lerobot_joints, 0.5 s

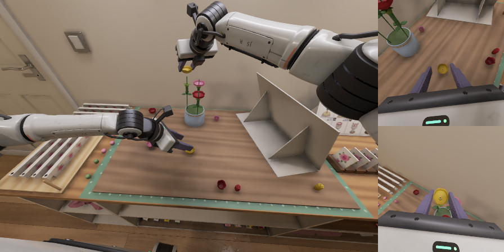R joints 104 -3 -91 49 -101 53 31, 721 109 322, 67 36 -64, 47 -88 0, 47. L joints 79 52 -93 122 -122 48 32, 485 79 96, 44 -47 -77, -73 -69 0, 60. Torso joints 307. Base. Camera 152 12 520, 71 11 -69, 15 -99 0
{"right_j1.pos": 104.0, "right_j2.pos": -2.5, "right_j3.pos": -91.5, "right_j4.pos": 49.4, "right_j5.pos": -101.4, "right_j6.pos": 52.7, "right_j7.pos": 31.1, "right_grip.pos": 37, "left_j1.pos": 78.9, "left_j2.pos": 52.2, "left_j3.pos": -92.7, "left_j4.pos": 121.7, "left_j5.pos": -122.2, "left_j6.pos": 48.0, "left_j7.pos": 32.4, "left_grip.pos": 47, "t1.pos": 306.7, "forward.pos": 0.0, "left.pos": 0.0, "turn_left.pos": 0.0}

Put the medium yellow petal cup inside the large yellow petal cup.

{"right_j1.pos": 103.2, "right_j2.pos": -1.8, "right_j3.pos": -92.1, "right_j4.pos": 50.7, "right_j5.pos": -102.5, "right_j6.pos": 51.6, "right_j7.pos": 32.3, "right_grip.pos": 32, "left_j1.pos": 75.9, "left_j2.pos": 49.5, "left_j3.pos": -93.4, "left_j4.pos": 118.3, "left_j5.pos": -125.2, "left_j6.pos": 46.5, "left_j7.pos": 32.8, "left_grip.pos": 47, "t1.pos": 306.7, "forward.pos": -0.1, "left.pos": 0.0, "turn_left.pos": 0.0}
